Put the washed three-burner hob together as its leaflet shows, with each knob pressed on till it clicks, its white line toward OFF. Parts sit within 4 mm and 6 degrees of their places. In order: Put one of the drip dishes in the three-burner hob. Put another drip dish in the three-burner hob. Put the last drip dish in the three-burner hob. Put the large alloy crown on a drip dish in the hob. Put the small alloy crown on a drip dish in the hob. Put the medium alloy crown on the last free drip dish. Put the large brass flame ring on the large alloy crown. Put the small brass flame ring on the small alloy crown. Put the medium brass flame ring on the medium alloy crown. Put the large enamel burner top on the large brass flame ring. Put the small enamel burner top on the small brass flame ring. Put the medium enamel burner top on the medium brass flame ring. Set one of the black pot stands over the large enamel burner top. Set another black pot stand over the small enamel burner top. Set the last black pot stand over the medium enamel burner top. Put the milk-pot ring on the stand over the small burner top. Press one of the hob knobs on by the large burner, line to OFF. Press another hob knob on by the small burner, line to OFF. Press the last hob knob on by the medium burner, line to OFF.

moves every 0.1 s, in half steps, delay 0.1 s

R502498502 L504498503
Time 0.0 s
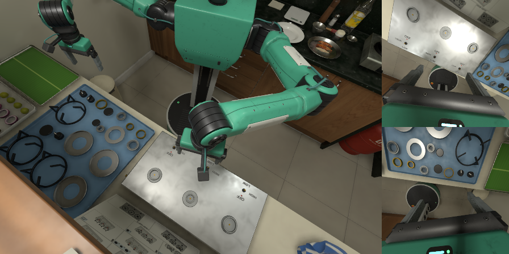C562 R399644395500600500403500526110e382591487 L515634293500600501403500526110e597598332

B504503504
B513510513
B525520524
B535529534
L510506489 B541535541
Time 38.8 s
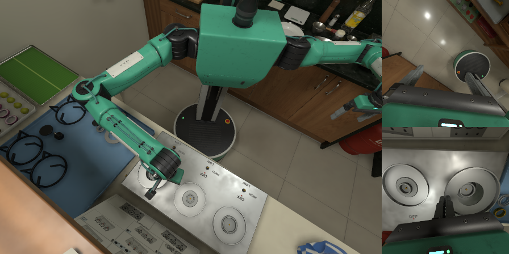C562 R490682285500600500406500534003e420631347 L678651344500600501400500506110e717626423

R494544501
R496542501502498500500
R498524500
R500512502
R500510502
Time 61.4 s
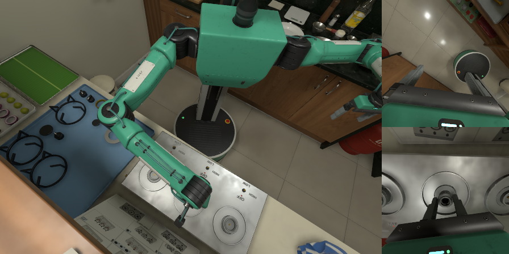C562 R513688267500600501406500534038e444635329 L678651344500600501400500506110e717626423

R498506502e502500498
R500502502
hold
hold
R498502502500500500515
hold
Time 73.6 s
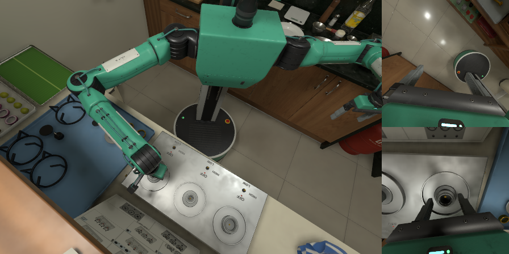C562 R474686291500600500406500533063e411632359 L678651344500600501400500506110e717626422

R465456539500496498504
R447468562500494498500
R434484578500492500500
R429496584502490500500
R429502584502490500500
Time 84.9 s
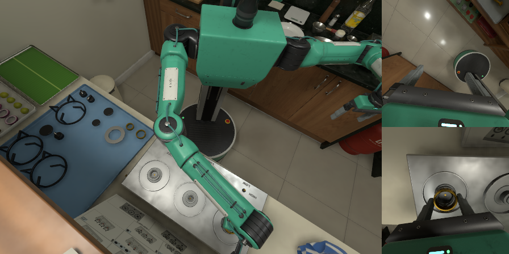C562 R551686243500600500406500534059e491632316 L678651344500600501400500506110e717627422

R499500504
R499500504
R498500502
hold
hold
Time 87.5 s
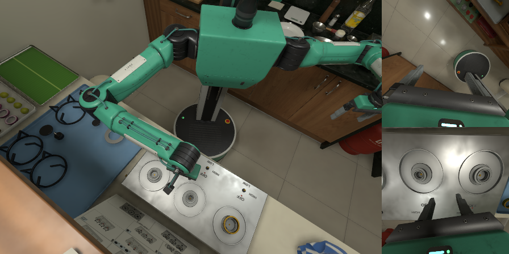C562 R500678292500600499406500535054e421632347 L678651344500600501400500506110e717627422

R414502581
R413504583
R416504581
R416506581
R416512581
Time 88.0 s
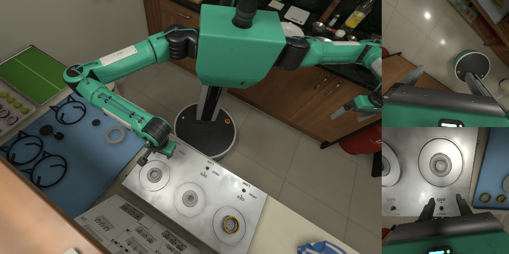C562 R477679313500600499407500536054e403630374 L678651344500600501400500506110e717626422

R416518581
R418522580
R418526578502502500500
R418528578
R421532576
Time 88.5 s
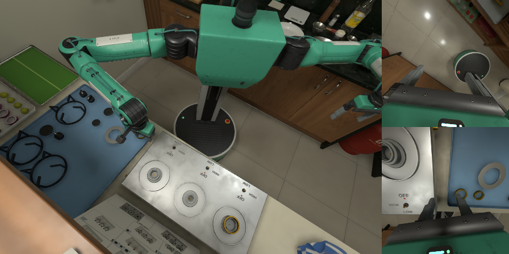C562 R455684334500600500407500536054e394626407 L678651344500600501400500506110e717626422

R423540574
R430542569
R437538561
R452530547
R466522533
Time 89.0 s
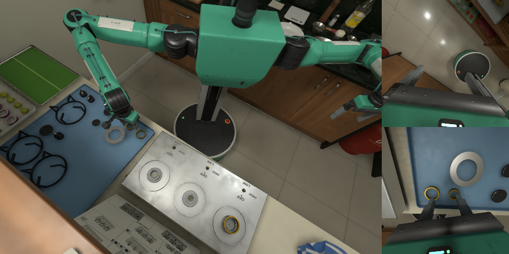C562 R437695351499600500407499536054e395617432 L678651344500600501400500506110e717626422

R481514519
R492506509
hold
hold
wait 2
R502498500
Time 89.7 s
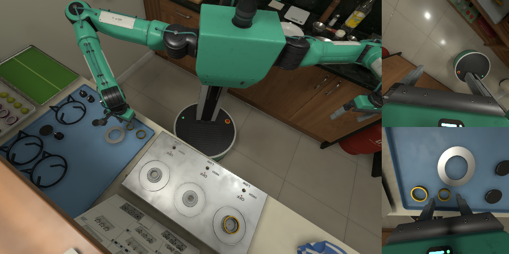C562 R433697355499600500407499536054e395616435 L678651344500600501400500506110e717626422

hold
hold
hold
R503520505500502498500
R507538507
R505542507
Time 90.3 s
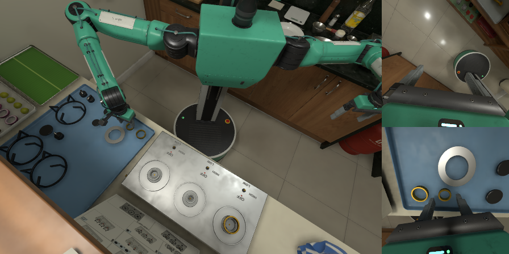C562 R434700355500600500407500537054e395616434 L678651344500600501400500506110e717626422

R504532503498500500500
R502520502
R500510502
hold
hold
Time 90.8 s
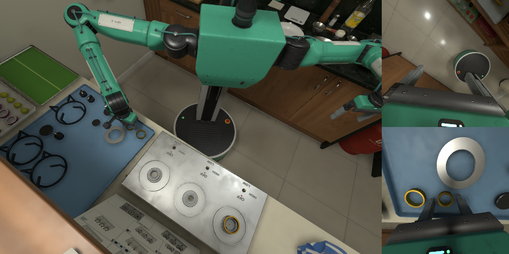C562 R435706355500600500407500537054e395617432 L678651344500600501400500506110e717626422

R500498502500500500460
R500498502500500500460
R500500502500500500460
R500500502500500500490
R500500502500500500490
R500500502500500500490
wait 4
R502486500
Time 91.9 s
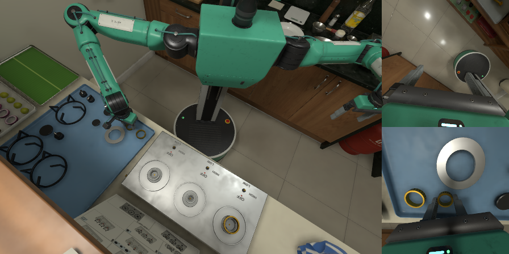C562 R435706355500600500407500537038e395617432 L678651344500600501400500506110e717626422

R505470497
R515456484
R530448468
R547444449
R557446434500498500500
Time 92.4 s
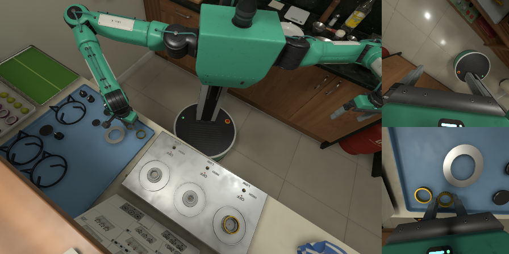C562 R439697350500600500407500537038e394619426 L678651344500600501400500506110e717626422

R562448429
R565450428e500530392
R567456428e506522388
R569462426e515520383
R570470422500498500500e524518378
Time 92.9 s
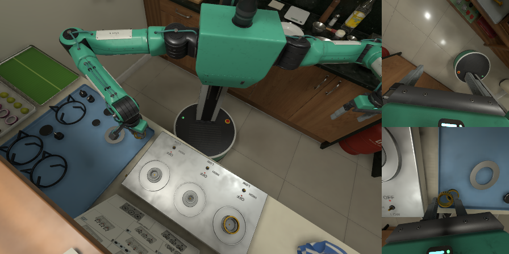C562 R456684331500600500407500537038e395627398 L678651344500600501400500506110e717626422

R572474423
R572474423
R570476422
R570482420498498500500
R572488421
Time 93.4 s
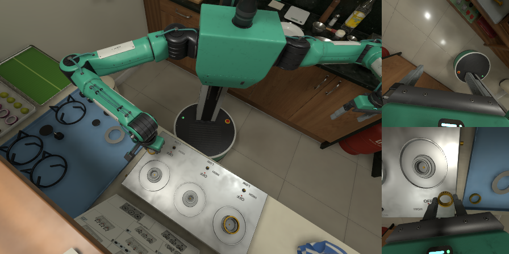C562 R475678310501600501407500536038e406630367 L678651344500600501400500506110e717626422

R572494421
R572498421e563500413
R572498423498498502500
R570498420
R570500420
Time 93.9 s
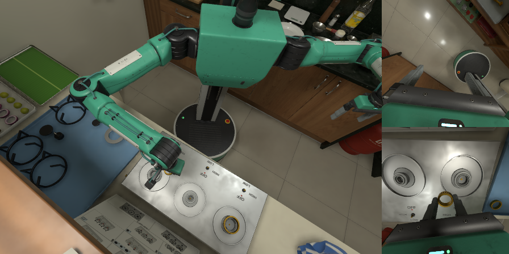C562 R494677288500600501406500534038e424631344 L678651344500600501400500506110e717626423

R570500422
R562498431
R550498443498498500500
R535498459
R523500471
